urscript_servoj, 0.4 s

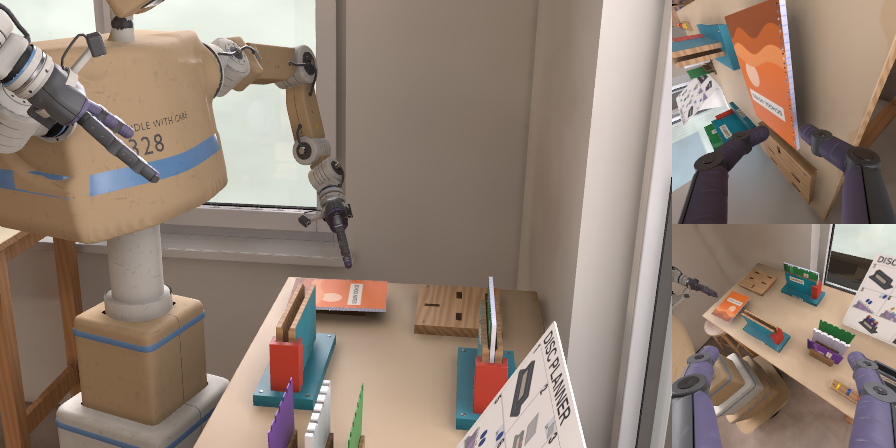R joints 44 122 -20 130 -31 50 -159, 286 -317 1266, 38 64 -67, 76 -63 -17, 126, tips 0 -74 146, 0 74 147. L joints 39 89 -114 99 24 30 33, 250 403 873, 52 -63 -58, -13 61 -78, 29, tips 0 23 146, 0 -23 147. Torso joints 574. Base. Camera 954 -1121 1500, -41 86 -31, 90 43 0
servoj([0.7648, 2.1371, -0.3506, 2.2641, -0.5417, 0.8750, -2.7693]) # right
rq_move(0) # right
set_thumb([0.000, -0.074, 0.146]) # right
set_index([0.000, 0.074, 0.147]) # right
servoj([0.6825, 1.5512, -1.9869, 1.7317, 0.4261, 0.5217, 0.5841]) # left
rq_move(195) # left
set_thumb([0.000, 0.023, 0.146]) # left
set_index([0.000, -0.023, 0.147]) # left
set_torso([0.574])
set_base([0.000, 0.000, 0.0000])

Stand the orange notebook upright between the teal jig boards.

servoj([0.7627, 2.1365, -0.3495, 2.2634, -0.5418, 0.8740, -2.7694]) # right
servoj([0.5241, 1.4948, -2.0944, 1.7924, 0.7350, 0.3573, 0.6094]) # left
set_base([0.000, 0.000, -0.0002])
